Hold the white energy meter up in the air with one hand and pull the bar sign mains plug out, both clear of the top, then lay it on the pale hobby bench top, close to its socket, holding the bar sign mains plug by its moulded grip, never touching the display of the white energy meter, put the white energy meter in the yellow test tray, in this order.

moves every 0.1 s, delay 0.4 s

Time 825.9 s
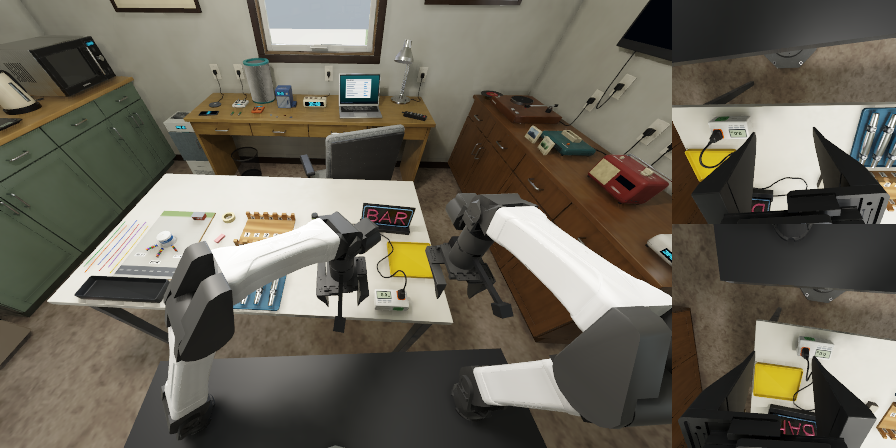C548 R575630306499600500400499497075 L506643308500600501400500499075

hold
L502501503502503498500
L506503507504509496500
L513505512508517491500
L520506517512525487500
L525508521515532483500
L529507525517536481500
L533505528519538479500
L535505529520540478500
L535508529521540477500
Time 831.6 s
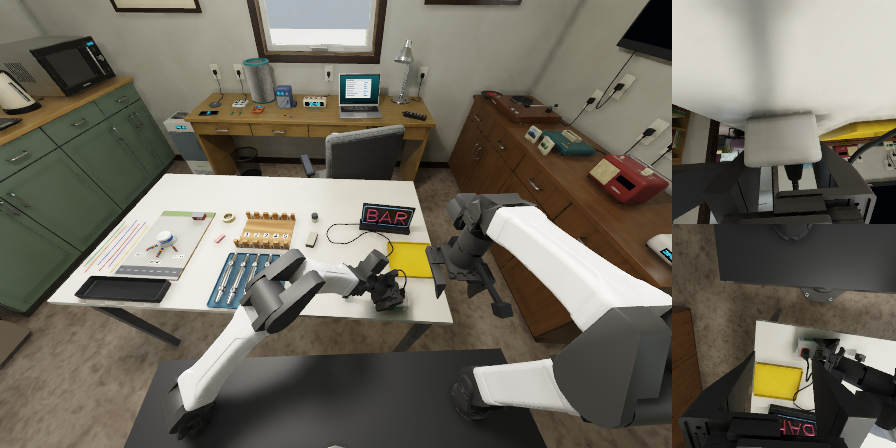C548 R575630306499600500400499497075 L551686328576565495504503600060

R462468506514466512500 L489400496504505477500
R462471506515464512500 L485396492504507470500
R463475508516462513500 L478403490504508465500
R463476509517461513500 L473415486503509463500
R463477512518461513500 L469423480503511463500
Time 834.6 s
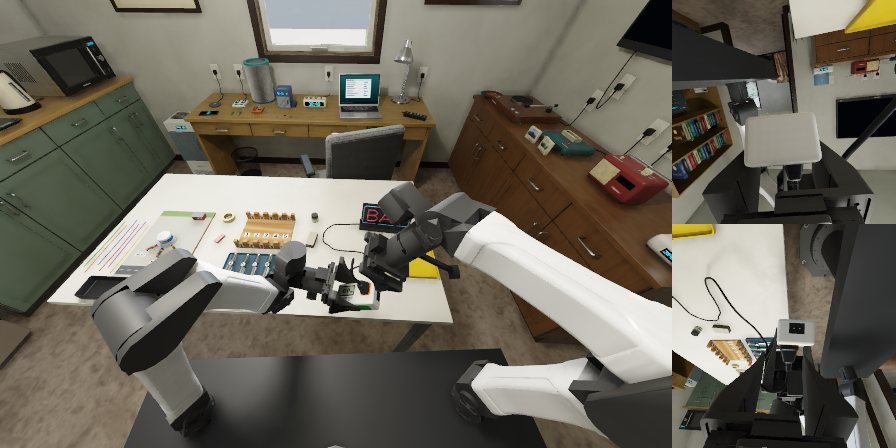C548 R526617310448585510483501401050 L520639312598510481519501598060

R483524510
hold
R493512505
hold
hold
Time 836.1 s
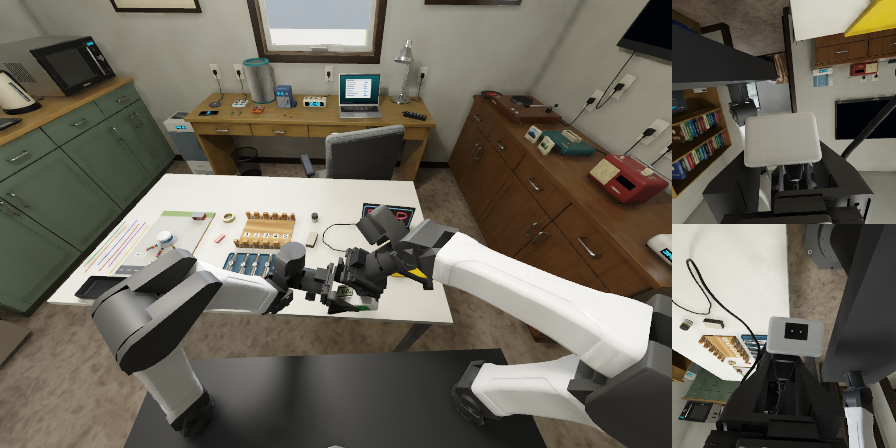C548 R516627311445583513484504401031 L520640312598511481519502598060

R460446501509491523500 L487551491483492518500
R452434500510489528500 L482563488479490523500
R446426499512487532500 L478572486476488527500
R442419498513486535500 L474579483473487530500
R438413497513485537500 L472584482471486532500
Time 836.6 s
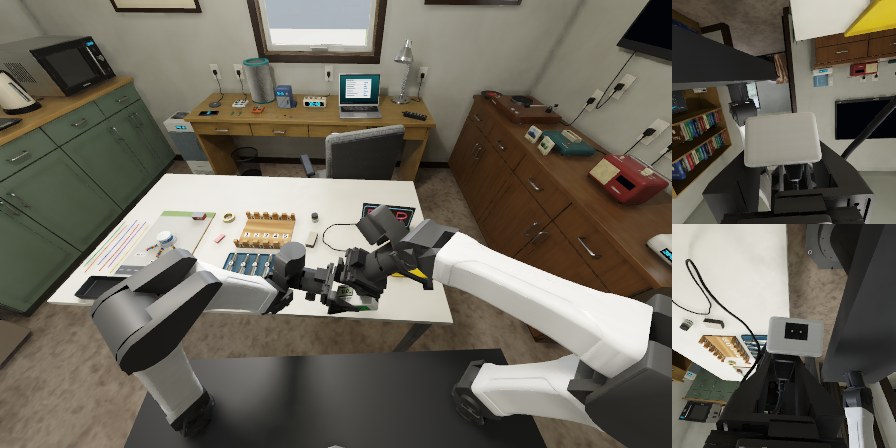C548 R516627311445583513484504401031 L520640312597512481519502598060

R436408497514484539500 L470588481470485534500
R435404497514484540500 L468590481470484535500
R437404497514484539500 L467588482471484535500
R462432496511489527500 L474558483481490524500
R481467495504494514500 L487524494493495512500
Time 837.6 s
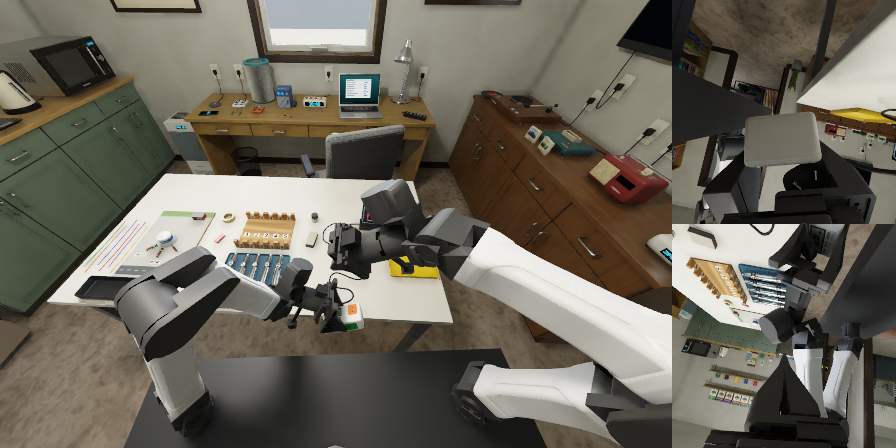C548 R499602311418556513495515401000 L510666305590541486498535594060

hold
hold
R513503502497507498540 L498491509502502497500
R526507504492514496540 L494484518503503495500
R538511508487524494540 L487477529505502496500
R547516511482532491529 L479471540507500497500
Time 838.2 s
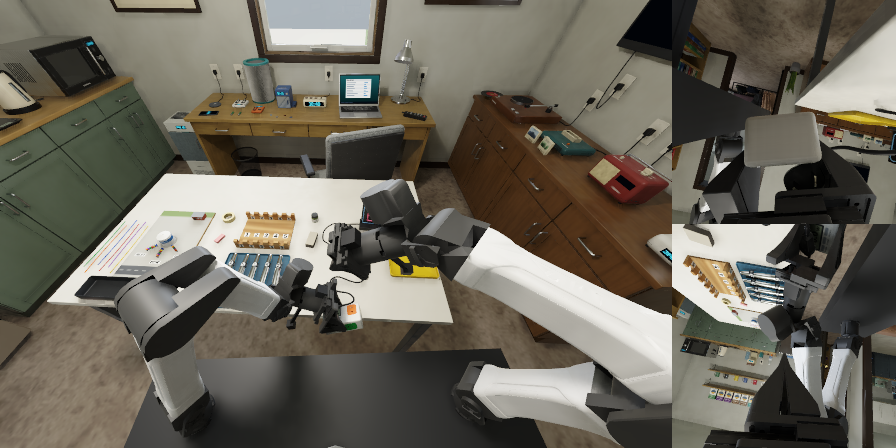C548 R499602310418556512495515401000 L510667305590542487497535594060

R548522513478537489500 L473471544510495504500
R544527514475540488500 L467474541511491510500
R540529515474542488500 L466481534510488516500
R535528516474543489500 L466489529509486521500
R532527517474543489500 L467495526507484523500
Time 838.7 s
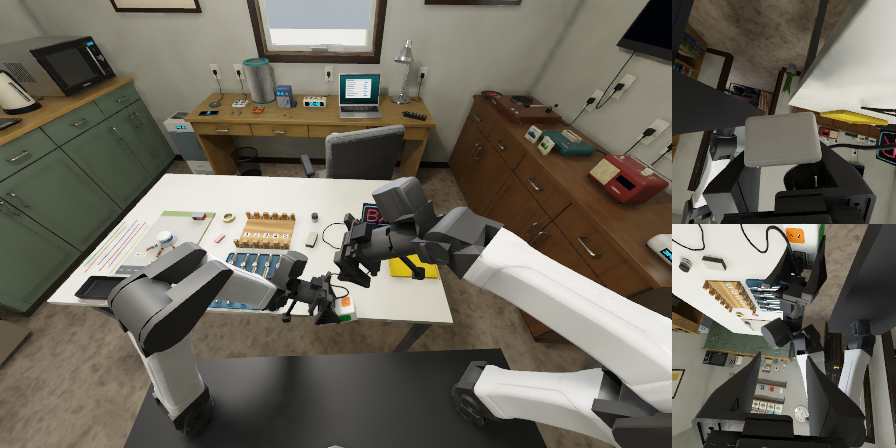C548 R507603314423560522478507403060 L505665313590543490494534594060

R530524517476544490500 L468498525506482523500
R529522516477544490500 L469500526507481523500
R528524515477544490500 L471503528508480523500
R527526514476544489500 L473512530508480523500
R525527513476544489500 L475521533509480522500
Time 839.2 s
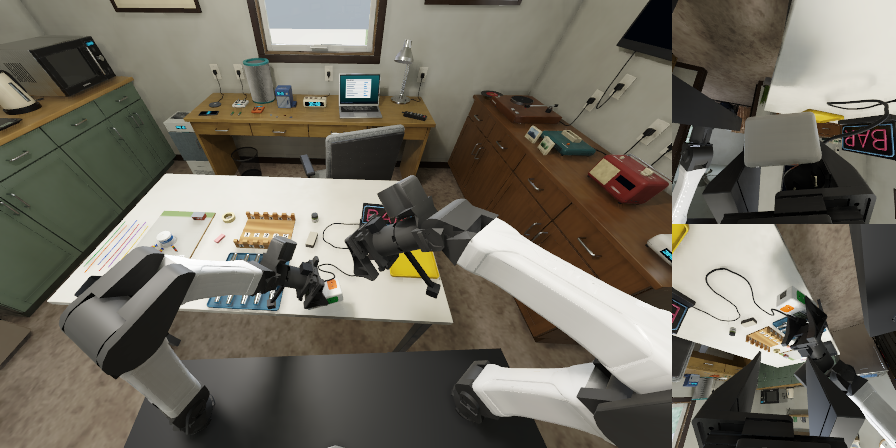C548 R519613319443576533438487423060 L494662323580559506475524594060

R524527512477544489500 L479526530509482519500
R523527512477544489500 L483530525506485517500
R522529512477544489500 L488522517501489517500
R521531513477544489500 L495508513497493518500
R521534514478544489500 L502496513493495519500
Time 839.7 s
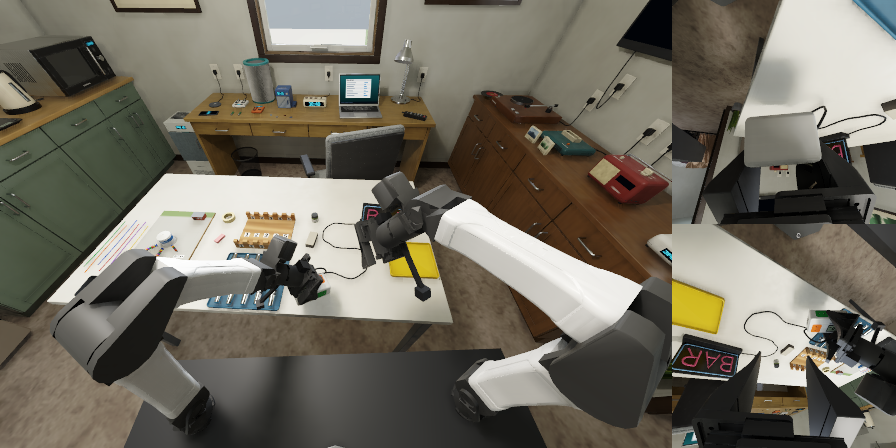C548 R527622325468589532409480464060 L484667329559577524453509588060

R520537514478543489500 L506489511490496520500
R518541517480540490500 L504491505487496522500
R516543520484535492500 L498496496483496524500
R512543520 L494500490481496526500
R510539518 L492500487480497527500
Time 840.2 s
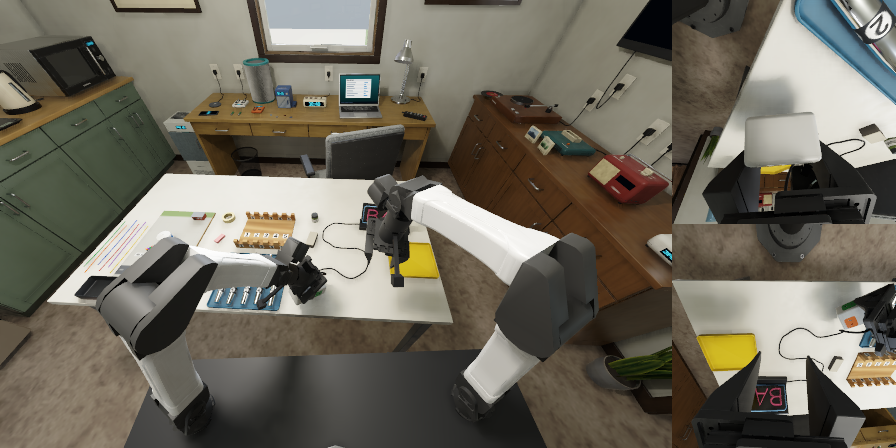C548 R534633331491598516402488515060 L481674333538589526444500583060

R505527515499507498500 L492498488480497527500
L493496489481497526500
L493495489483497524500
L491495487485497521500
hold
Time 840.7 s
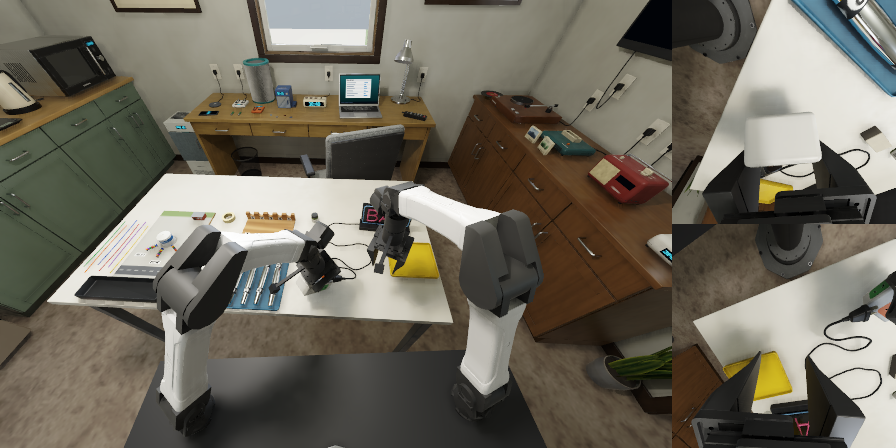C548 R539648336501600499411502546060 L484672337516598513442499581060

L488497485491498512500
L489497488
hold
hold
R496508499501494499500 L499491504504503494500
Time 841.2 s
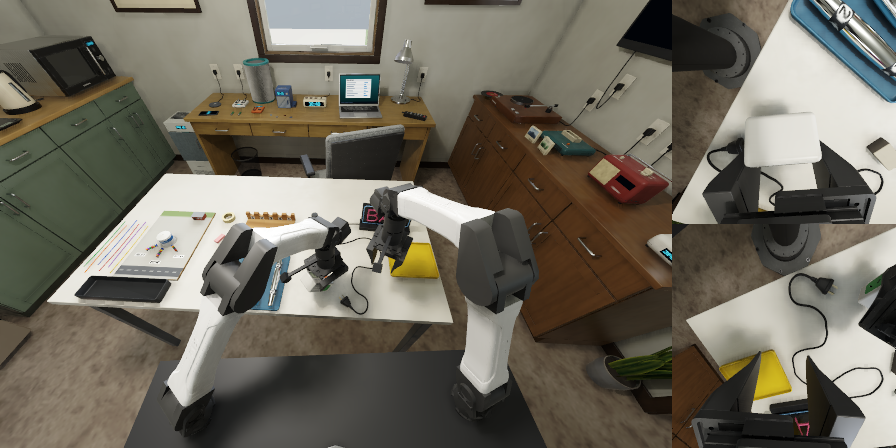C548 R539650338501600501412501547060 L485672337496600498441499581060

R489510495502486499500 L498482510508507485500
R480514489503475499500 L493474512511512477500
R473518483503466499500 L490463516514515471500
R467522480503459499500 L488457524518517467500
R466526480504456499500 L488460527519519466500
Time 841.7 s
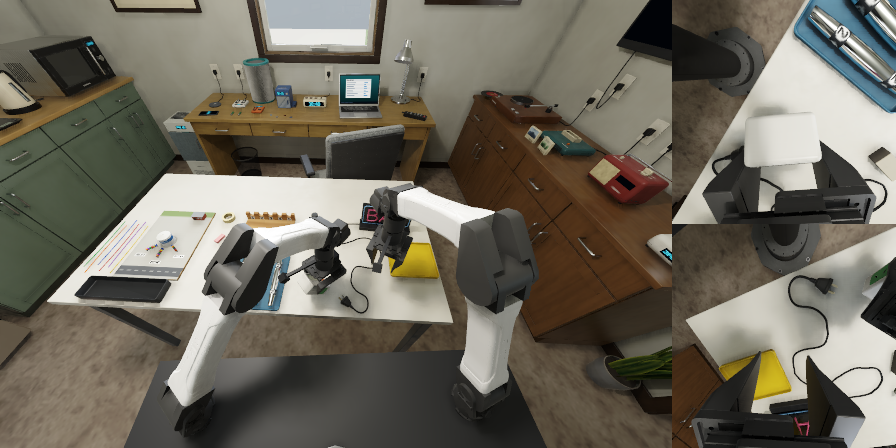C548 R539650338501600501411500546060 L483672334493600495441500580060

R467528483504455500500 L488466525519521466500
R469531484504455500500 L489471523517523467500
R470533486504454500500 L489472523517524467500
R471535487504454500500 L489472525518524467500
R472537488504454501500 L489475524516524467500
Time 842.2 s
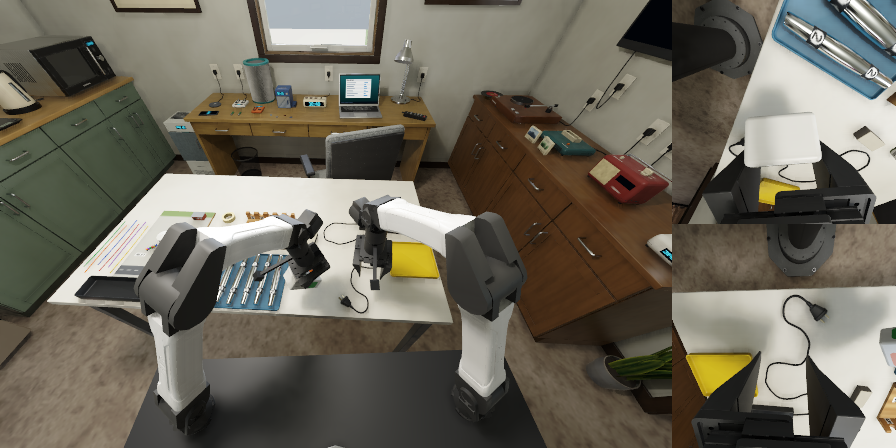C548 R528654331500600505400499509060 L474662336521598505451506587060

R474540490504455502500 L489479521514523467500
R480539494503460502500 L490482521513523468500
R486535497503466502500 L493483520513521469500
R491526500502476502500 L497487517510519473500
L502488514509516477500
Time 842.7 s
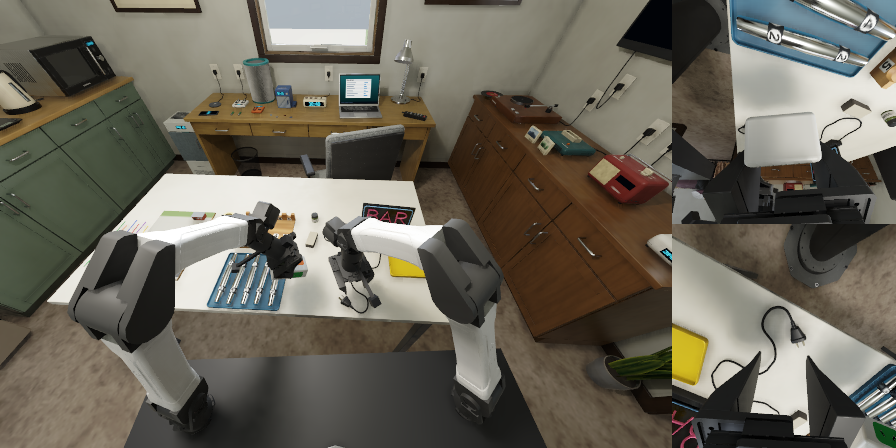C548 R516664325496600508409499459060 L465657343552585510471507595060

L506487510
R498508500500494501500 L508487505506509487500
hold
hold
R497515497499497500495
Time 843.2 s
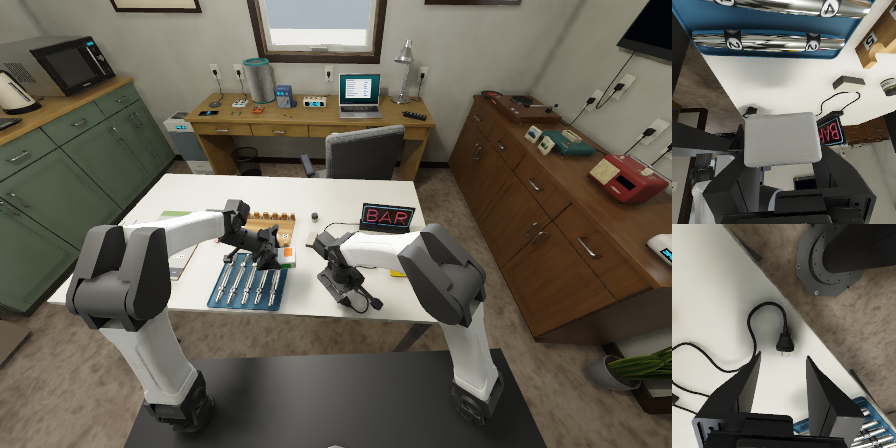C548 R512672324491599509426500433060 L459654349574567506489503599060

R495522497499497500500
R493531497499496500500
R492538497498495500500 L504494505
R493541498
R494540500
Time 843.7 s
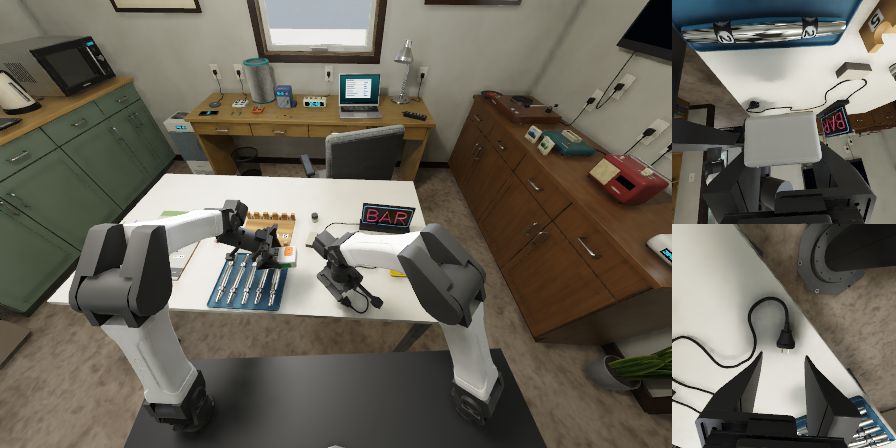C548 R511672325490599510428500431055 L460653349578563504494501600060

R495534501
R494527502
R495519501
hold
hold
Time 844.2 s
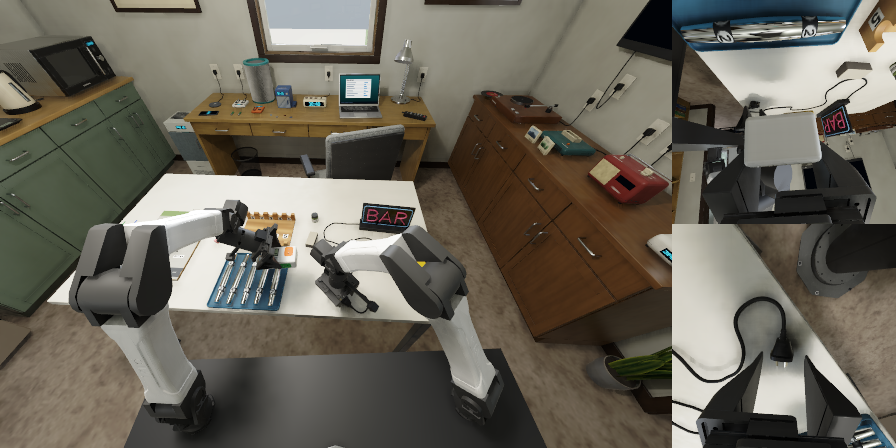C548 R509683325490599509430499429055 L460653349578563504495500600060

R496508500500498501460
R496508500500498501460
R496508500500498501460
R497508500500499500467
R498505500
R498487500500499501500
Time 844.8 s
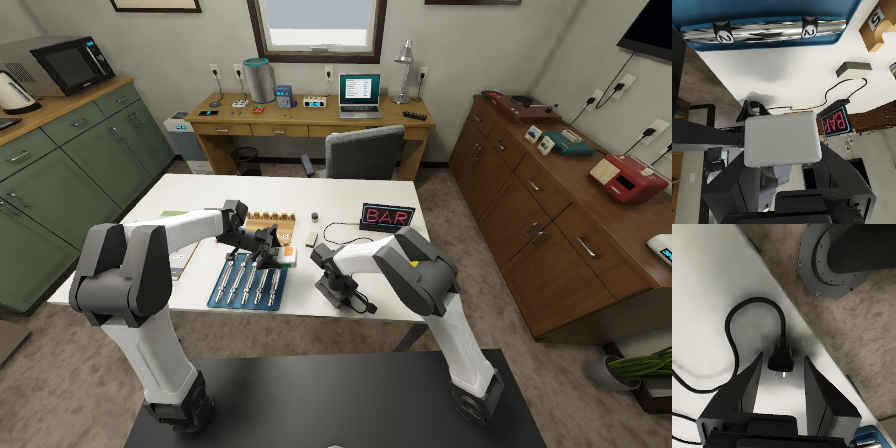C548 R509687325490599509430499428054 L460653349578563504495500600060

R500465502501500501500
R506443504501508500500
R513422507502518500500
R517413511504529501500
R524418511504539501500
R533432506502546499500
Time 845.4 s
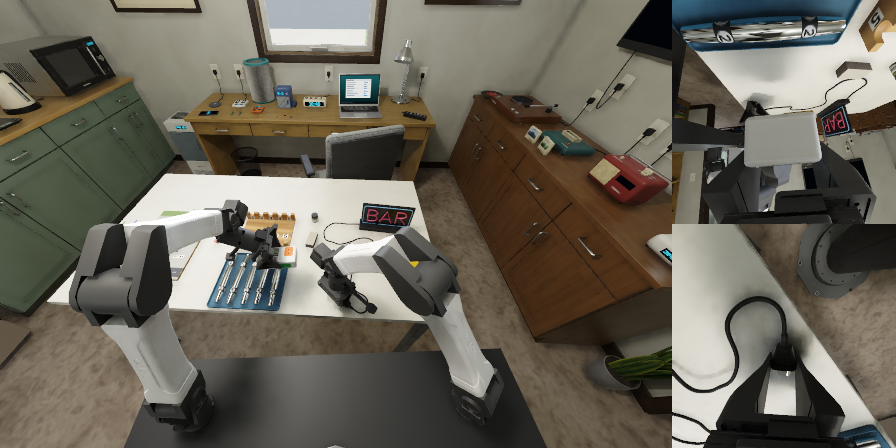C548 R509686325491599508430499428031 L460653349578563504495500600060

R538448499498549498500
R540460495497551497500
R540466494497552497500
R541470495498552497500
R543475494497552497500
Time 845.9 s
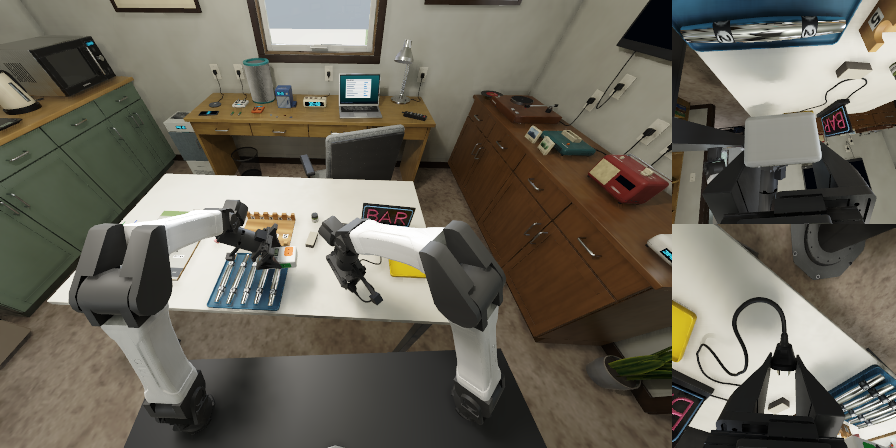C548 R515660329491598515411499454031 L460653349578563504495500600060

R545480495497552498500
R545484496498552498500
R544487498499552498500
R542489501500552498500
R541493505501551499500
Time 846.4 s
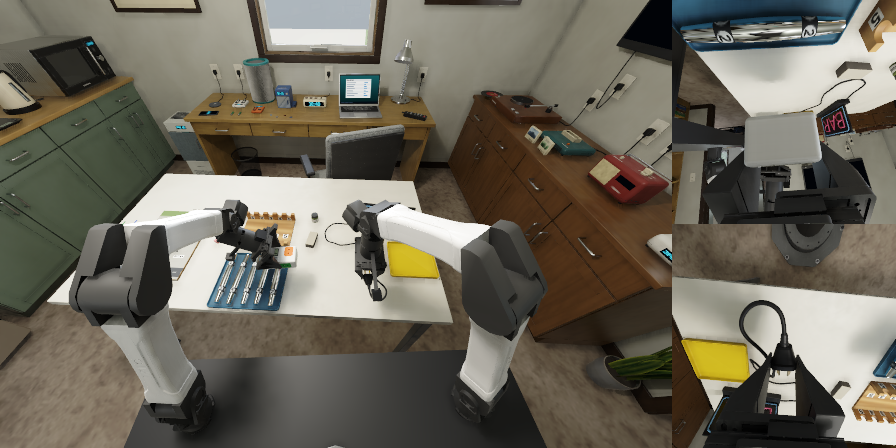C548 R528649329501599515400499509031 L460653349578563504495500600060

R542500508502551500500
R542509511503551500500
R540518514504551500500
R537531515503550499500
R533543516503550499500
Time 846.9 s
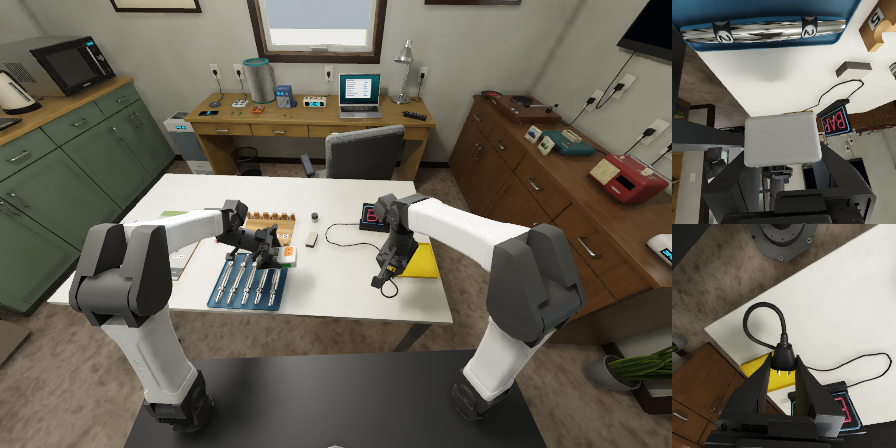C548 R544646331509599510422501562031 L460653349578563504495500600060

R529556517502549499500
R525568517501546499500
R517575518502535499500
R509575519
R502567520505514499500
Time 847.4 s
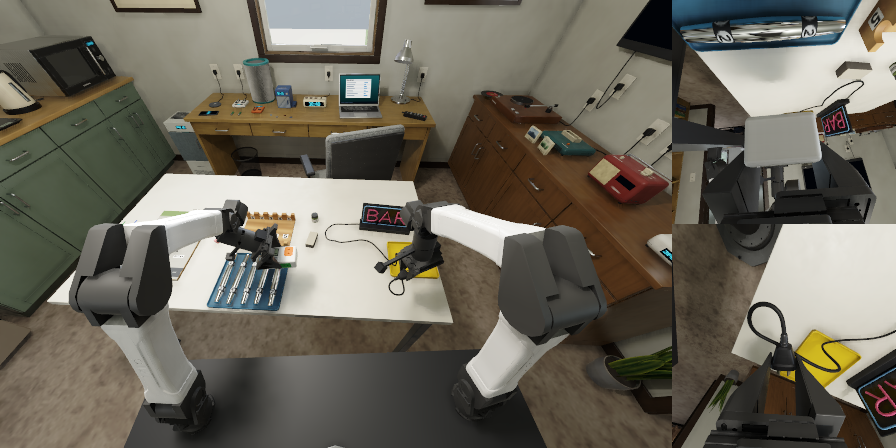C548 R558654333513599503467501594031 L460653349578563504495500600060

R498558520
R498547518
R498536514
R500525509
hold
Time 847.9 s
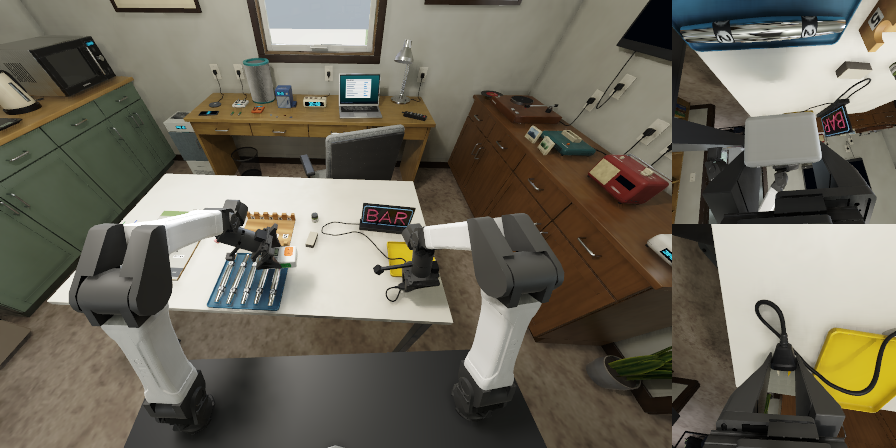C548 R563680335515599494500506600031 L460653349578563504495500600060

hold
R500519507
hold
hold
R498500502502496499500
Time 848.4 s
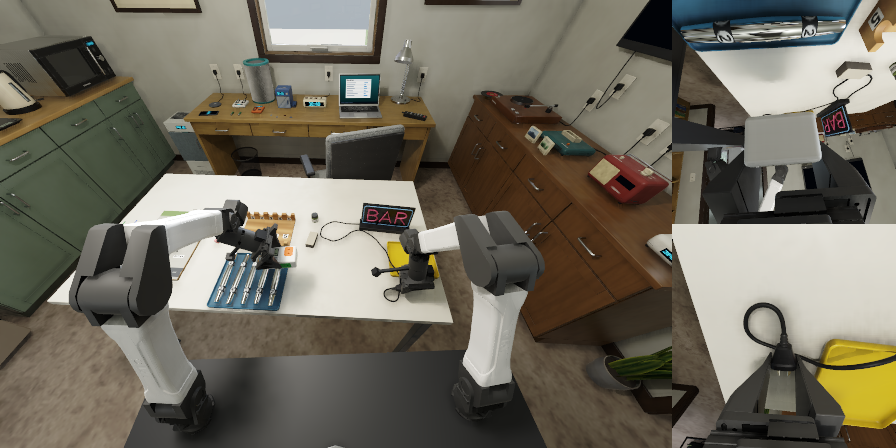C548 R562687337514599496502504600031 L460653349578563504495500600060

R495483499501490499500
R491476500501482500500
R486473503503474500500
R482475510505468501500
R479480516508465502500
R479489514507463502500
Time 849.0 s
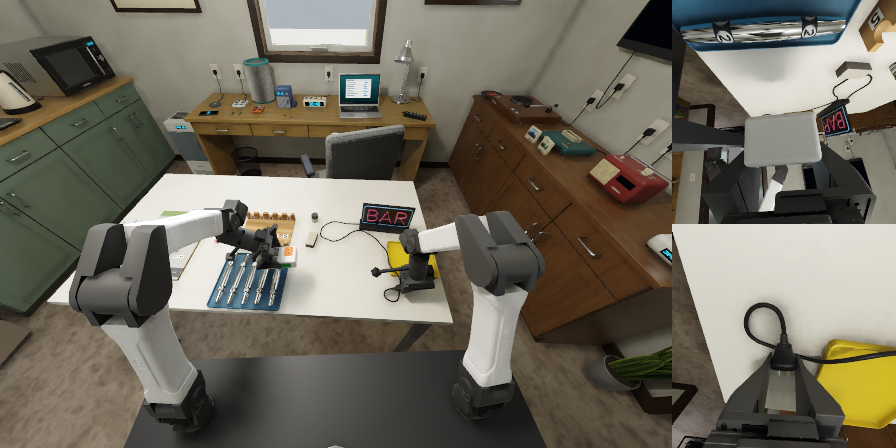C548 R562686337515599497499504600031 L460653349578563504495500600060

R479498508505462503500
R480506504503462503500
R480513501502462504500
R482520499501463503500
R484526496500466502500
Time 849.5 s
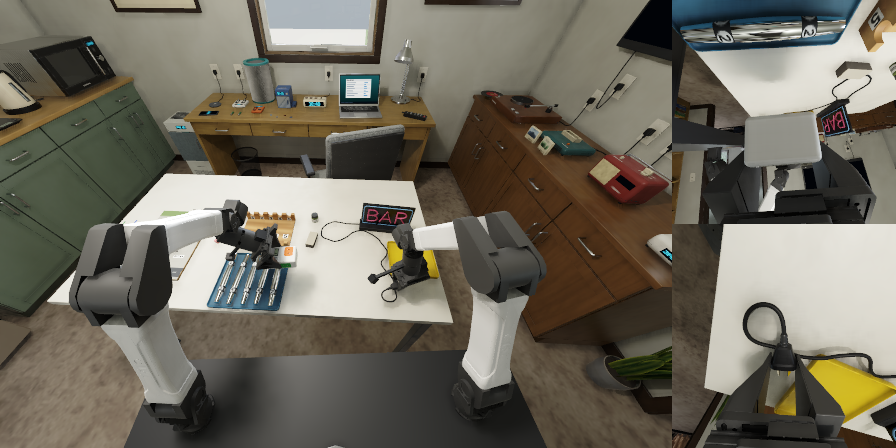C548 R556681337514599504466501594031 L460653349578563504495500600060

R488526496500474502500
R492524496500482501500
R495518497
hold
hold
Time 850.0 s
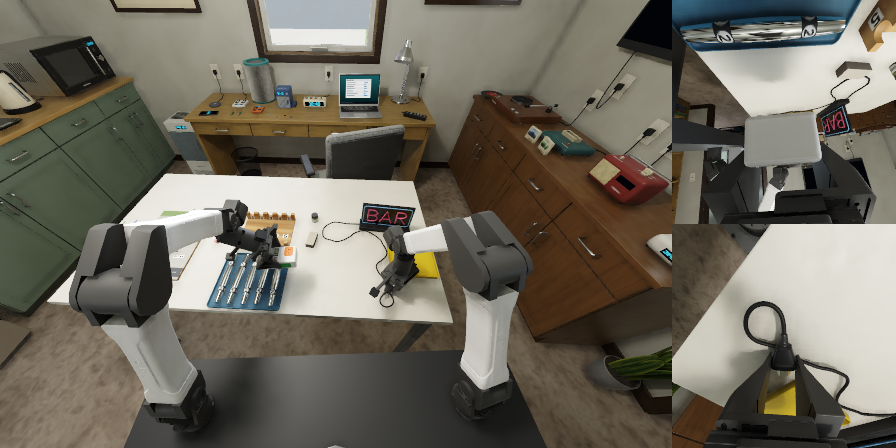C548 R550685337509599509432499574031 L460653349578563504495500600060

R494498498500491502500
R494481499500484502500
R493474501501471502500
R492471502501459502500
R492472505502449502500
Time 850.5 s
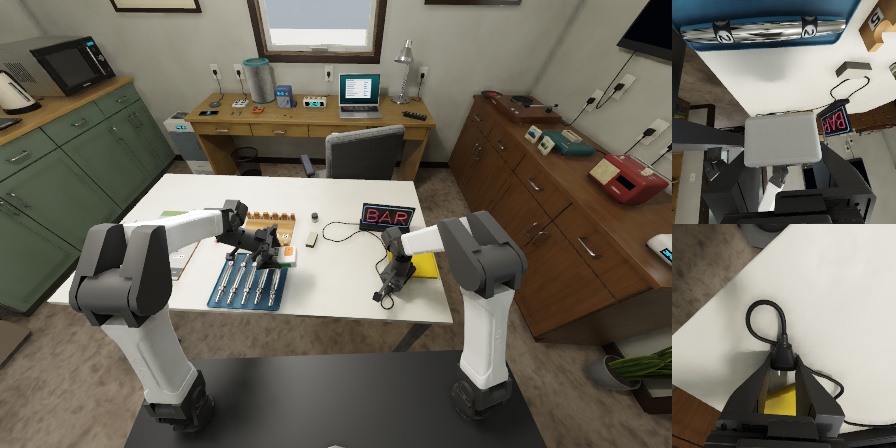C548 R550687337508599511425499566031 L460653349578563504495500600060

R493477506503443502500
R495491503503440501500
R496503499502439501500
R497512497501438501500
R498518495500438501500
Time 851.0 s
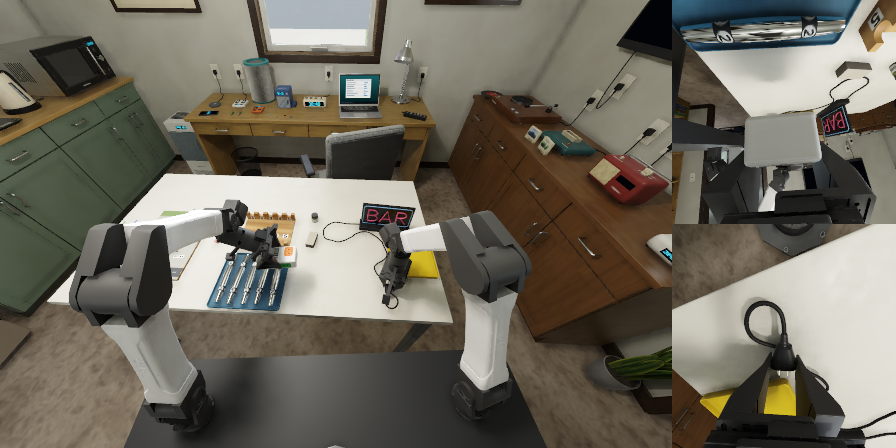C548 R549681337504599513408499538031 L460653349578562504495500600060

R500525491499439500500
R502530486497443499500
R503530486497456500500
R502526490498470500500
R500520495
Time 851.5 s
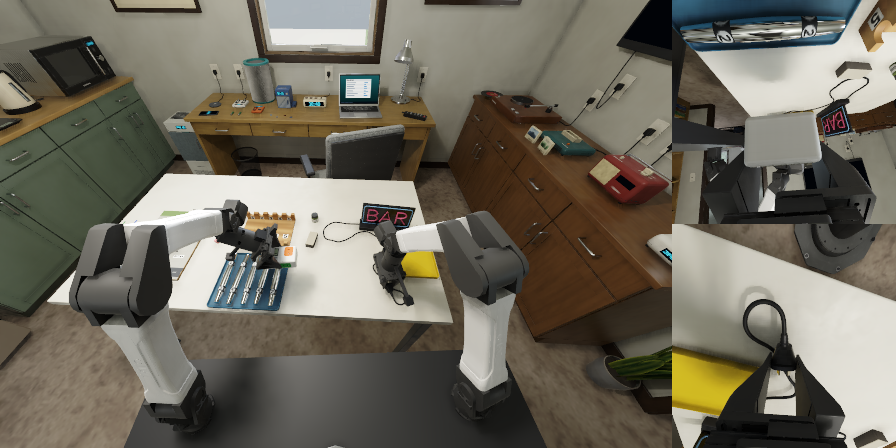C548 R548682337495599514403498475031 L460653349578562504495500600060

hold
R499519494
hold
hold
hold
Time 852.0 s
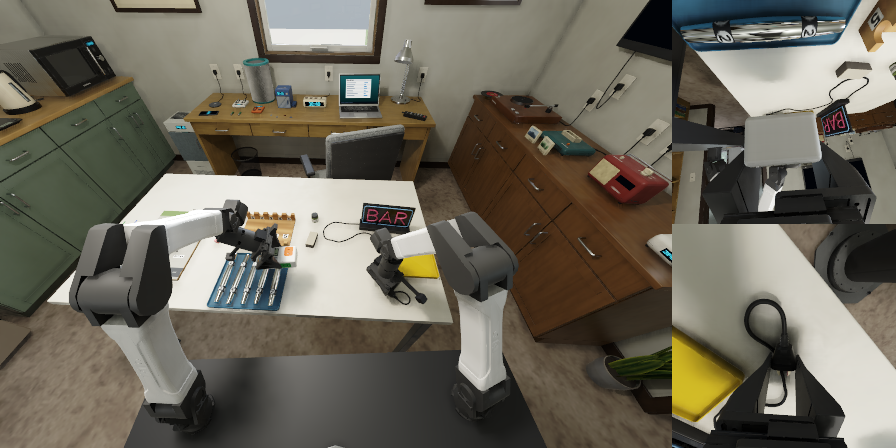C548 R549687335492599510421499439031 L460653349578562504495500600060

hold
R499514494
R499510494498498502518
hold
R500509494498498501500
hold
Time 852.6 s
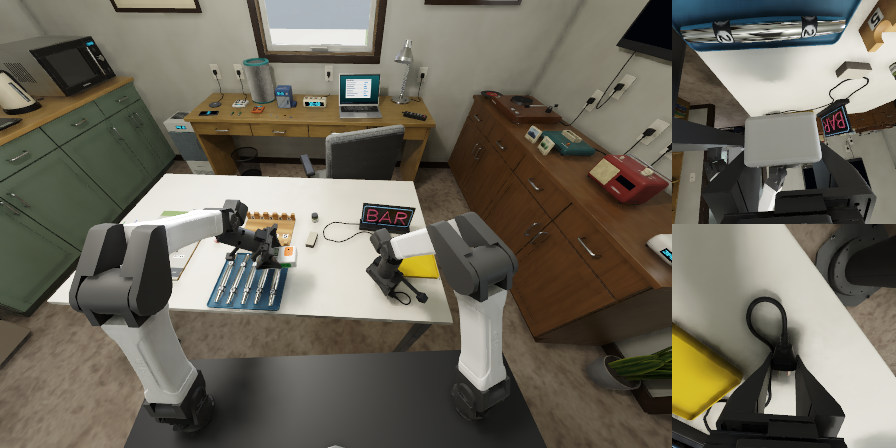C548 R549687335492599510423500436031 L460653349578562504495500600060

R500504496 L506495505
R500488501499500501500 L516495507502501495500
R502469506501500502500 L528495509502502494500
R508455507503494507500 L545494512503502493500
R514442509506486514525 L561493513503504492500
R517440514511479520500 L571493512502504492500
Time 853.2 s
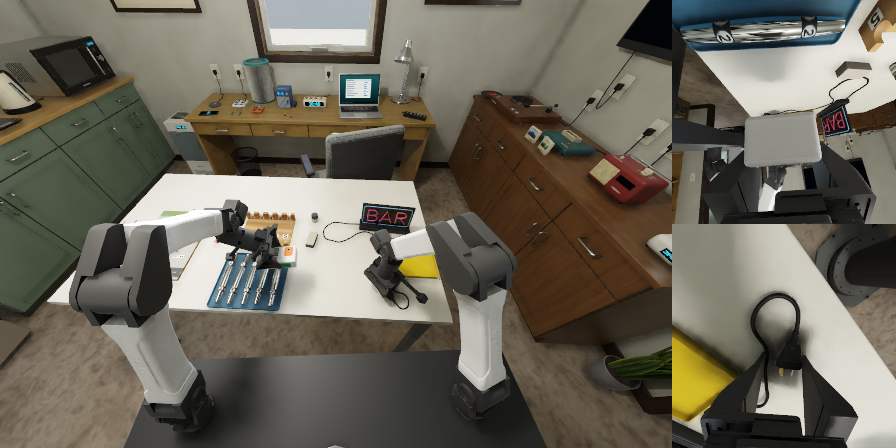C548 R549687335491599510423499436049 L460653349578562504495500600060

R518446514513473523500 L574493512502504491500
R517455512513468524500 L573494514502503492500
R513460513514465524500 L571494517503502492500
R512465514513464526500 L570495519503502493500
R512466515513463527500 L571497520503501494500
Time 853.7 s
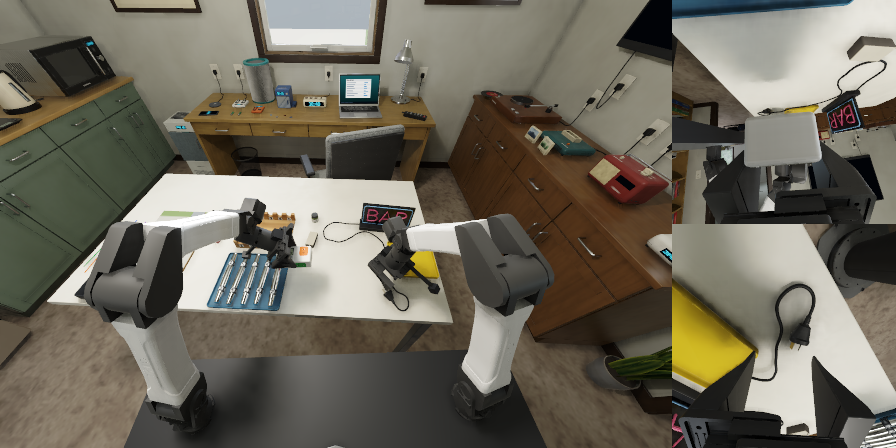C548 R554672339480597516428497430074 L475653349580561500500500600060

R513462520515464528500 L571499520504501494500
R514463520515465527500 L572500519504501495500
R511472515510471523500 L571500517503501495500
R506481508506477518500 L571500516503501494500
R499488501 L571499514503501494500
